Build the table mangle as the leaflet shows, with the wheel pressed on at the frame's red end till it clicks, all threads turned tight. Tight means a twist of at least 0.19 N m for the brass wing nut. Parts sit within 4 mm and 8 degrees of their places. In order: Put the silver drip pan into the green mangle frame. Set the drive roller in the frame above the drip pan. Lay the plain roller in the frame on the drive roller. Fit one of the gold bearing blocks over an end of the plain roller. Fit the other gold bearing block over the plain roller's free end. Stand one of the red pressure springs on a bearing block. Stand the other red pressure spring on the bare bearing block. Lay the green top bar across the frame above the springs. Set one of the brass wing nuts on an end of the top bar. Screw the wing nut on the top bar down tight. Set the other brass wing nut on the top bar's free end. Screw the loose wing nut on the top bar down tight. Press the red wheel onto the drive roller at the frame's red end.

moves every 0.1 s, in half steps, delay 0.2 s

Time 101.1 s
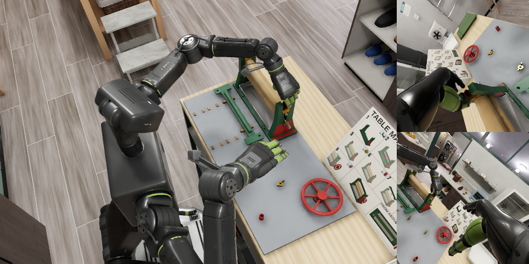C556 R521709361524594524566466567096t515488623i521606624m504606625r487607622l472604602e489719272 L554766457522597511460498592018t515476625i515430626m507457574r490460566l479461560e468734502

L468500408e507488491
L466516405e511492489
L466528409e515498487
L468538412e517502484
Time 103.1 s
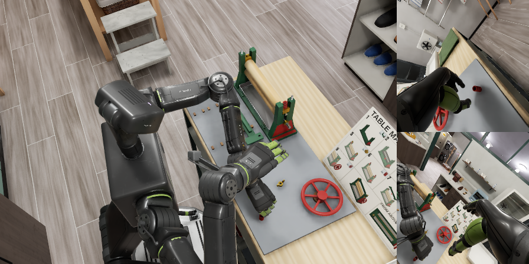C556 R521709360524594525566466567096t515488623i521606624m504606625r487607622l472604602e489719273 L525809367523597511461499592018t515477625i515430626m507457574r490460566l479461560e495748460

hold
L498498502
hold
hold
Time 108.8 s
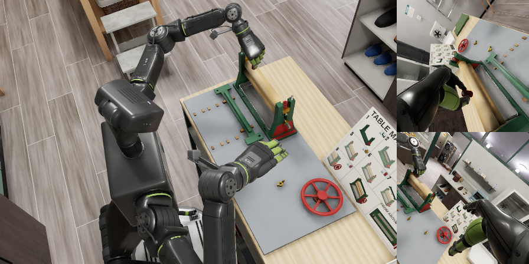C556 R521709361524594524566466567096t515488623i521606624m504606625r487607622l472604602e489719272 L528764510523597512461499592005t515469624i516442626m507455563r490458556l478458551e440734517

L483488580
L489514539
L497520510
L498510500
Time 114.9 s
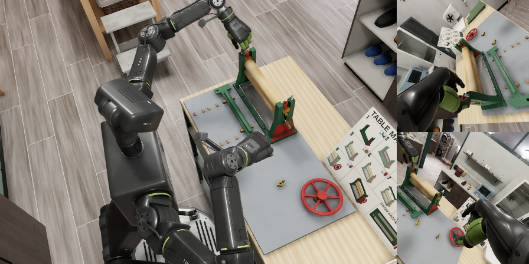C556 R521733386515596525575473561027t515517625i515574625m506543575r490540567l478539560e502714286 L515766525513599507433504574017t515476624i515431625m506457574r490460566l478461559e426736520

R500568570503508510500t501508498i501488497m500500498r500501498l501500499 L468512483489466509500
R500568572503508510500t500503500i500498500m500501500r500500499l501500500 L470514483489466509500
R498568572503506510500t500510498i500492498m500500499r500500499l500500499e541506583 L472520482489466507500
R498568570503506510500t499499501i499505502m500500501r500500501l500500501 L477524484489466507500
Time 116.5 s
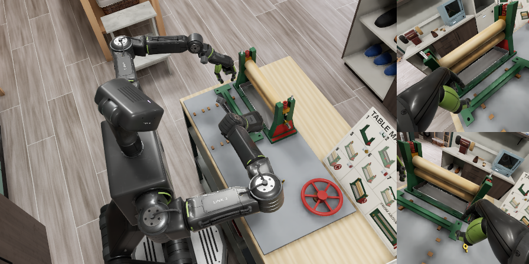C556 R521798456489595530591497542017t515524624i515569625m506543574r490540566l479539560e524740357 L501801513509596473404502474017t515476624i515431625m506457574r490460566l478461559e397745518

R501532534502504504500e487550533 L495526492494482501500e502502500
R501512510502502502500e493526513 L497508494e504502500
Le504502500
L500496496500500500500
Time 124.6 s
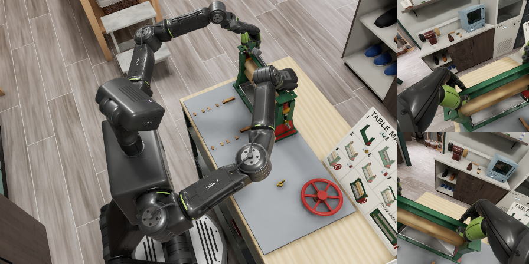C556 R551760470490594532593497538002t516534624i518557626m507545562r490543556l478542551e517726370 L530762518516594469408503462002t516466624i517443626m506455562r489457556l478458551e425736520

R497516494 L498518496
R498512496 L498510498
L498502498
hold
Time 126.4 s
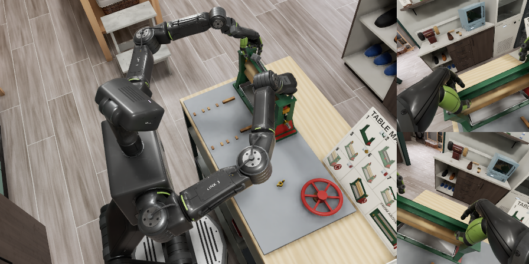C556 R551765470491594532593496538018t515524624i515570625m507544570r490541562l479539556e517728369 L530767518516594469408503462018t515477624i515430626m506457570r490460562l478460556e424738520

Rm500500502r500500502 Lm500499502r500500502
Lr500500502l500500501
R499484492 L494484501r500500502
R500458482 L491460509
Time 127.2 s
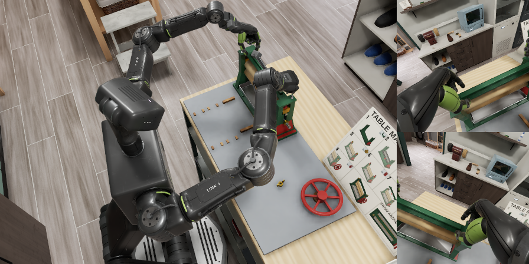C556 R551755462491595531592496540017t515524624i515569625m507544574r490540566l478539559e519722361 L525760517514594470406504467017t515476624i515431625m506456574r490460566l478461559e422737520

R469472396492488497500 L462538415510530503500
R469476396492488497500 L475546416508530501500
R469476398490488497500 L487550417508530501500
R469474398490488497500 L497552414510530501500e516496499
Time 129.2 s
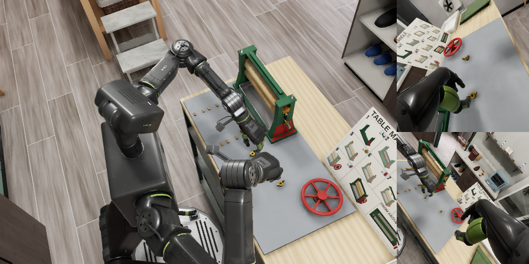C556 R521730361500600501570499571017t515524624i515569625m507544574r490540566l478539559e498721278 L523812434500600500425500566017t515476624i515431625m506456574r490460566l478461559e458748509

hold
hold
hold
hold
hold
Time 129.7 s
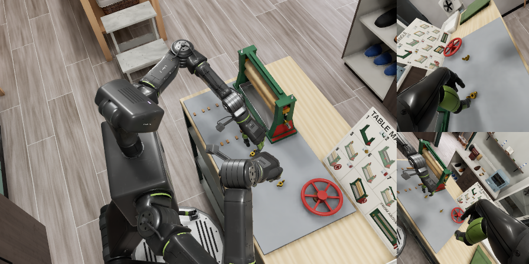C556 R521730361500600500570500571017t515524624i515569625m507544574r490540566l478539559e498721279 L523812435500600500425500566017t515476624i515431625m506456574r490460566l478461559e458748510

R496498502 L496498502
hold
R496498502
hold
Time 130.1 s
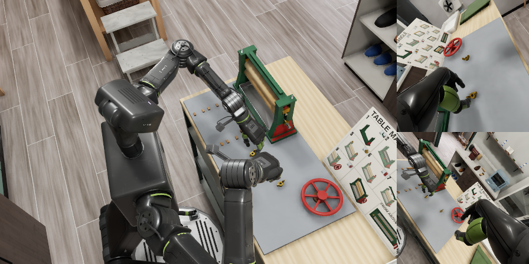C556 R521730361500600500570500571017t515524624i515569625m507544574r490540566l478539559e498721279 L522812435500600500424500566017t515476624i515431625m506456574r490460566l478461559e458748510

hold
L498524500
L498546498502502500500
L496550498
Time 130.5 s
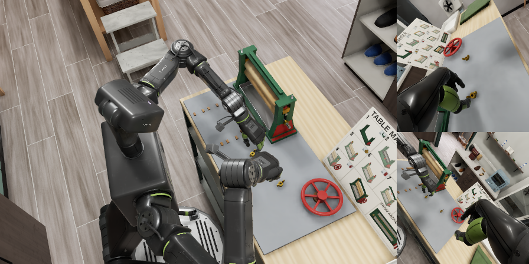C556 R521730361500600500570500571017t515524624i515569625m507544574r490540566l478539559e498721279 L523814435500600500425500566017t515476624i515431625m506456574r490460566l478461559e458749510

L498540500
L498522500
L498504500
hold
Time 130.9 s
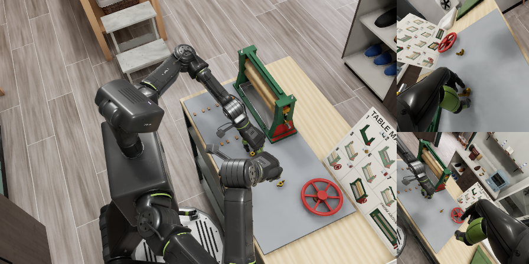C556 R521730361500600500570500571017t515524624i515569625m507544574r490540566l478539559e498721279 L522823435500600500425500566017t515476624i516431625m506456574r490460566l478461559e459753509

hold
Lt500495500i500504500
hold
Lt500494500i500505500
Lt500494500i500504500
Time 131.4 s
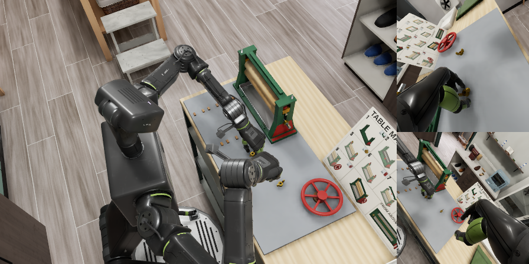C556 R521730361500600500570500571017t515524624i515569625m507544574r490540566l478539559e498721279 L522823435500600500425500566013t515473625i516434625m506456574r490460566l478461559e459753509

Lt500494500i500504500
Lt500493499i500505500
Lt500493499i500505500
Lt500497499i500502500
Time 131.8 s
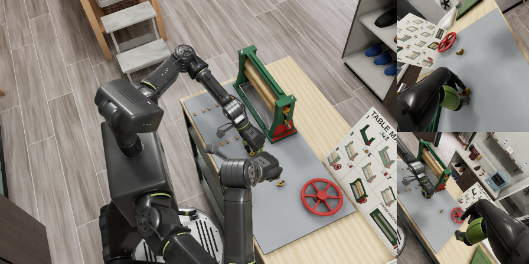C556 R521730361500600500570500571017t515524624i515569625m507544574r490540566l478539559e498721279 L522822435500600501425500566007t515469625i516438626m506456574r490460566l478461559e459753509

Lt501494498i501504498
Lt501490497i501508497m500500497r500500497l501500497
L498500500t501488497i501510497
Lt501490497m500500497r500500497
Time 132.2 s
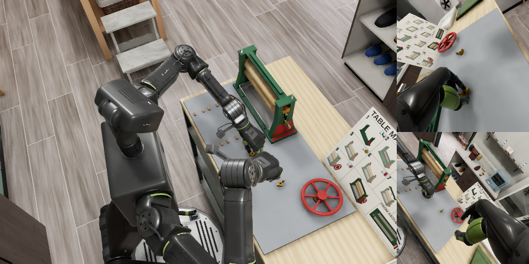C556 R521730361500600500570500571017t515524624i515569625m507544574r490540566l478539559e498721279 L522823435500600500425500566005t515468624i516439625m506456572r490460564l479461558e459753509

Lm500500497r500500497l501499498
Lm500500497l501499498
Lm500500497r500500497l500500498
L498494500t500491498m500500497r500500497l500500498
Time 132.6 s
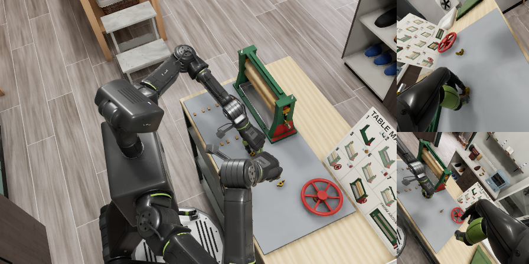C556 R521730361500600500570500571017t515524624i515569625m507544574r490540566l478539559e498721279 L522823435500600500425500566004t516467624i515439625m507456569r490460561l479460555e459753509

L498472502
L497446510m500500497r500499498l500499498e489466511
L494432541e470454521
L490434573i502510497m500500497l500499498
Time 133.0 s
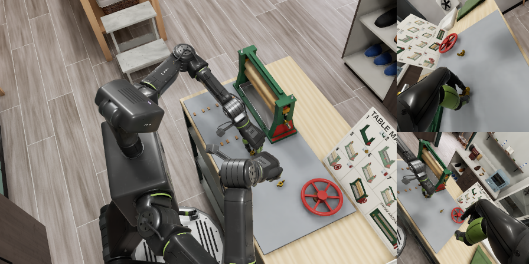C556 R521730361500600500570500571017t515524624i515569625m507544574r490540566l478539559e498721279 L522817436500600500425500566004t516467625i515439625m507456566r490460558l479460553e458750510

L490438587m500499498r500499499
L490438591
L490438591
L490440589t499490497r499499499l500499500
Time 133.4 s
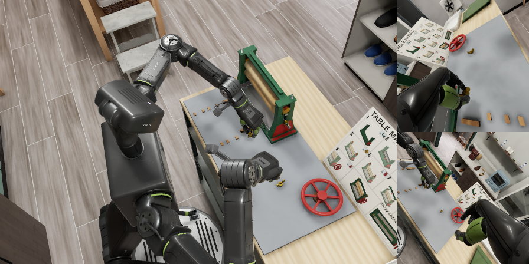C556 R521730361500600500570500571017t515524624i515569625m507544574r490540566l478539559e498721279 L521803454501600500425500566005t516467625i516440626m507455563r490459557l478459551e444743516

L490440589
L490440589
L490438589500500500500e466482505
L492440589
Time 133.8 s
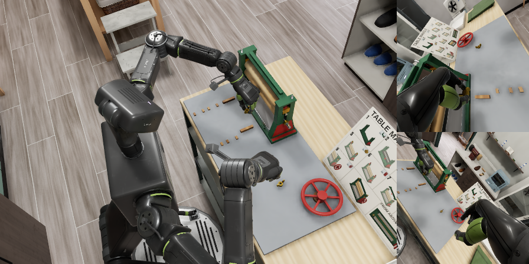C556 R521730361500600500570500571017t515524624i515569625m507544574r490540566l478539559e498721279 L519790474501600500425500566005t515467624i516439626m507455563r490458556l478458551e432741519

L494442591
L494442591500498500500
L494442589
L496442591500498500500
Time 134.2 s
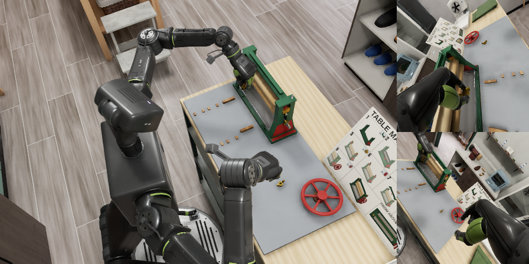C556 R521730362500600500570500571017t515524624i515569625m507544574r490540566l478539559e498721279 L518777494501600500424501566005t515467624i516439626m507455563r490458556l478458551e427738520

L498444591500498498500
L500446588500498498500
L500446588500496498500e530476493
L499450584t501491497r500499499
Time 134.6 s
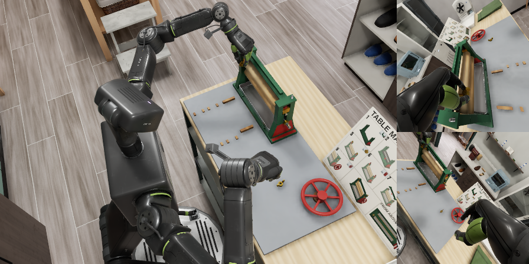C556 R521730362500600500570500571017t515524624i515569625m507544574r490540566l478539559e498721279 L518765515502600499424502564005t515467624i516439626m507455563r490458556l478458551e430736519

L499480552
L500510520
L500514504502498500500
hold
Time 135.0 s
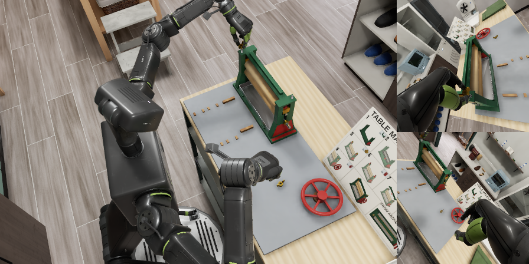C556 R521730362500600500570500571017t515524624i515569625m507544574r490540566l478539559e498721279 L518761528503600499423503563005t515467624i516439626m507455563r490457556l478458551e435734518

hold
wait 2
L498498498
hold
L498498496
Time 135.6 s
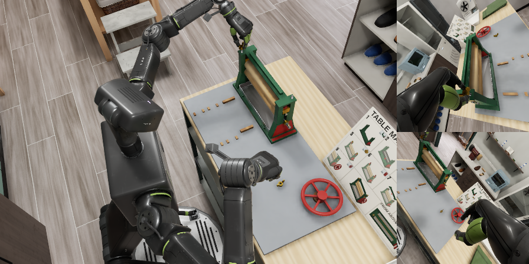C556 R521730362500600500570500571017t515524624i515569625m507544574r490540566l478539559e498721279 L518762528503600499422503563005t515467624i516439626m507455563r490457556l478458551e434734518

hold
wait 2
L500500496
L500502496502500500500
L500502496
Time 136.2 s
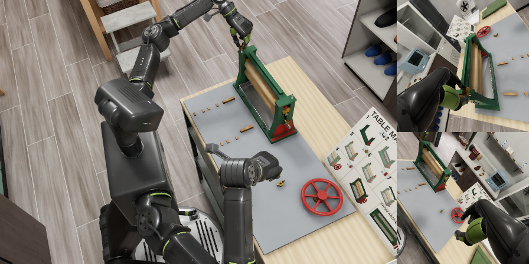C556 R521730362500600500570500571017t515524624i515569625m507544574r490540566l478539559e498721279 L518762528503600499422503563005t515467624i516439626m507455563r490457556l478458551e434734518

hold
hold
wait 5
L498494496
hold
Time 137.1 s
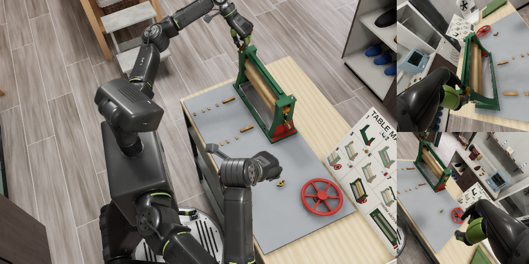C556 R521730362500600500570500571017t515524624i515569625m507544574r490540566l478539559e498721279 L518763528503600500422502563005t515467624i516439626m507455563r490457556l478458551e434734518

hold
Lt502491498i501510496
L500498498
hold
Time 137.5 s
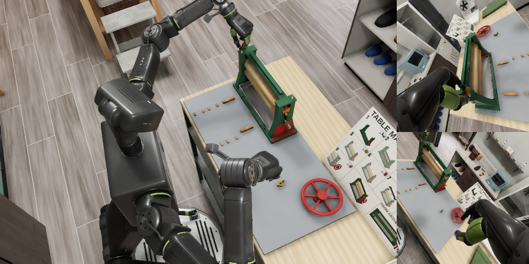C556 R521730362500600500570500571017t515524624i515569625m507544574r490540566l478539559e498721279 L518762528503600500422502563005t516468624i516440625m507455563r490457556l478458551e434734518

L500498498502500498500
hold
Lt499490497
hold
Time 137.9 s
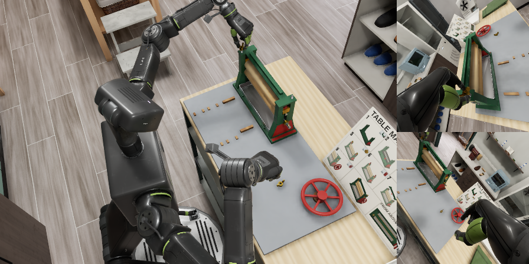C556 R521730362500600500570500571017t515524624i515569625m507544574r490540566l478539559e498721279 L519762528504600501422503563005t517468625i516440625m507455563r490457556l478458551e434734518

hold
hold
L500502498503500506500
L502508498507500509500
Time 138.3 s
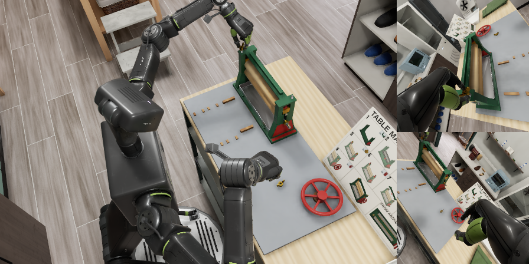C556 R521730362500600500570500571017t515524624i515569625m507544574r490540566l478539559e498721279 L519763528503600501422502563005t516468625i516440625m507455563r490457556l478458551e434734518

L502512498
L500514496
L498508498
L498500498
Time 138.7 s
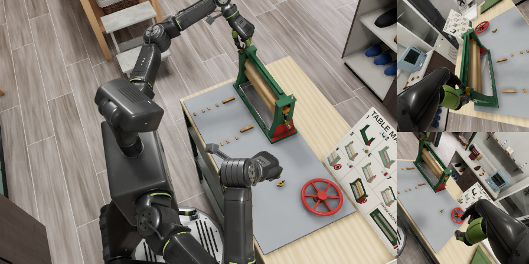C556 R521730362500600500570500571017t515524624i515569625m507544574r490540566l478539559e498721279 L519766528499600503422497563005t516468625i516440625m507455563r490457556l478458551e435734518

hold
R500498498
hold
hold
Lt499493498i501507498
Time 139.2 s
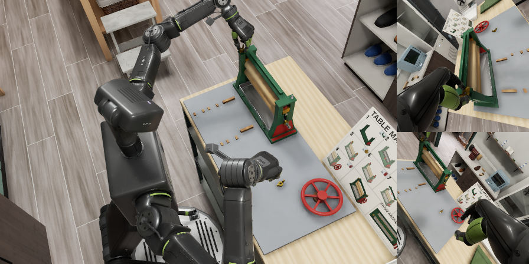C556 R521730362500600500570500571017t515524624i515569625m507544574r490540566l478539559e498721279 L519766528500600503422498563006t516468624i516440625m507455563r490457556l478458551e435735518

Lt499498499i500502499
Lt500501500i500499500
Lt500503500i500497500
Lt500505500i500495500
Lt500513500i500486501m500502503r500502504l501502503
Lt499510500i499489501m500501503r500501504l500501503
Lm500502508r500502507l500501504
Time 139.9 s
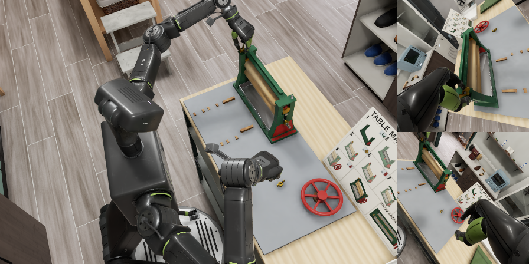C556 R521730362500600500570500571017t515524624i515569625m507544574r490540566l478539559e498721279 L519766528500600503422497563020t516477625i516430625m507456565r490459558l478459553e435735518

Lm500501507
Li500498500m499500506r500500504l501502504
Lm499499503r500500502
Li500498500r500500502l501501503
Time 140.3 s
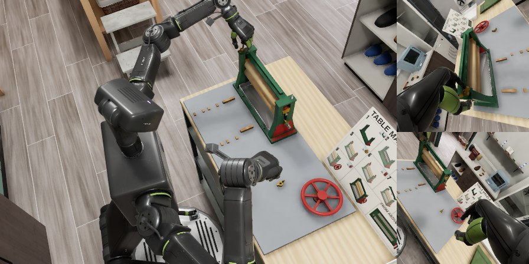C556 R521730362500600500570500571017t515524624i515569625m507544574r490540566l478539559e498721279 L519766528500600503422498563024t515481624i515427625m506457572r490459564l478461557e435735518

L496496496m500500501r500500502
L485486493500494500500i500498500
L471478490500486500500m500500501
L459482494500484498500
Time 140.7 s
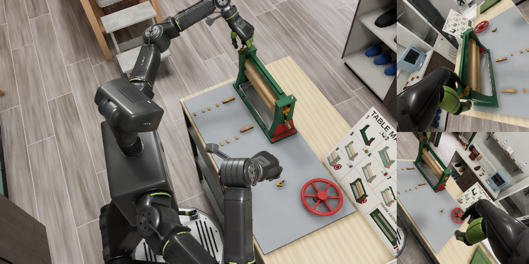C556 R521730362500600500570500571017t515524624i515569625m507544574r490540566l478539559e498721279 L517764527499600503420498560025t515481624i515425625m506457574r490460566l479461559e433735518

L456492498498484498500i500501500
L463498509498484500500
L472500521500484500500
L486500527500484500500
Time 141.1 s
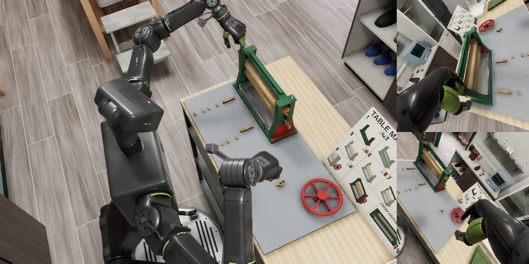C556 R521730361500600500570500571017t515524624i515569625m507544574r490540566l478539559e498721279 L510763528500600503414499551026t515481624i515424626m506457574r490459566l479461559e423736520

L503498530498482500500i500503500
L518498525498482500500
L527498516500484500500i499502500
L532498497500484500500
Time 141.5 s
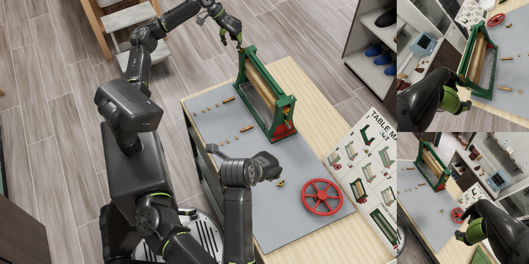C556 R521730362500600500570500571017t515524624i515569625m507544574r490540566l478539559e498721279 L511763534500600501408499538024t515481624i516428625m506457574r490459566l479461559e423736520

L532498481500484500500e512490497
L521498468500484500500i499498500
L508496459500484498500i499497500
L490498457500484498500i499497500
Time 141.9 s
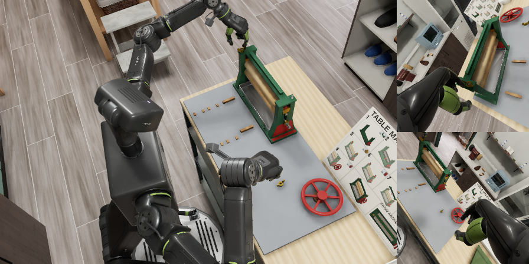C556 R521730362500600500570500571017t515524624i515569625m507544574r490540566l478539559e498721279 L516764532499600501404499528024t515481624i515428625m506457574r490459566l479461559e425735520

L477498462500484500500
L468496477500484500500i500499500
L463496491498484498500
L464498507498484500500
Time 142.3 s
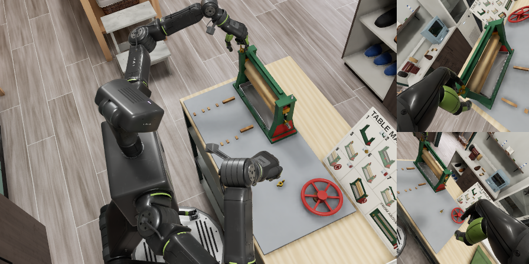C556 R521730362500600500570500571017t515524624i515569625m507544574r490540566l478539559e498721279 L513764524500600501401500515026t515481625i514423626m506457574r490459566l479461559e418737520

L472498521498484500500i501503499
L487498531i501504499
L501498534
L518500527i500502500
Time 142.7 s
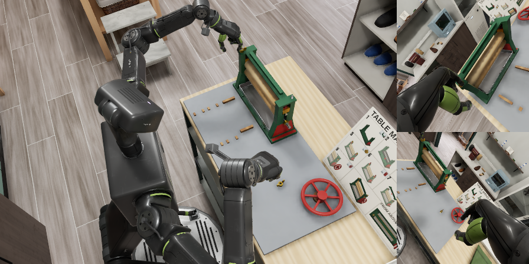C556 R521730361500600500570500571017t515524624i515569625m507544574r490540566l478539559e498721279 L507763528500600500400500505025t515481624i515425625m506457574r490459566l479461559e413738520

L530500517
L534498501i499499501
L533498485i499497501
L524498472
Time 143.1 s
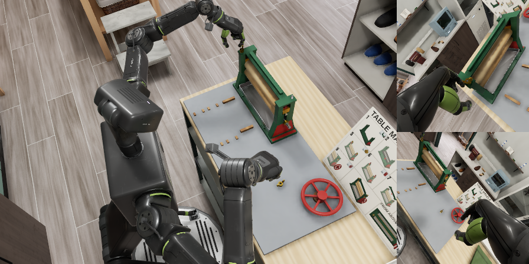C556 R521730362500600500570500571017t515524624i515569625m507544574r490540566l478539559e498721279 L513764532500600499400500505023t515481624i516429625m506457574r490459566l479461559e419737520

L509498463i500497500
L493496460
L477496466
L468496481
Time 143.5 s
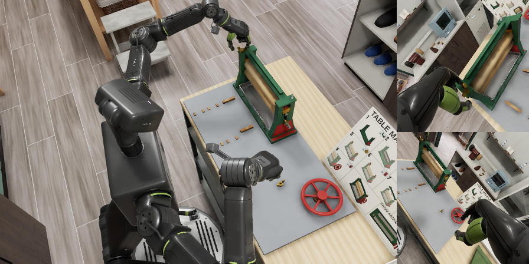C556 R521730362500600500570500571017t515524624i515569625m507544574r490540566l478539559e498721279 L516764526500600500400500505025t515481625i515425625m506457574r490459566l479461559e420737520

L461498495
L465498509i500502500
L474498522i500503500
L487498533i500504500
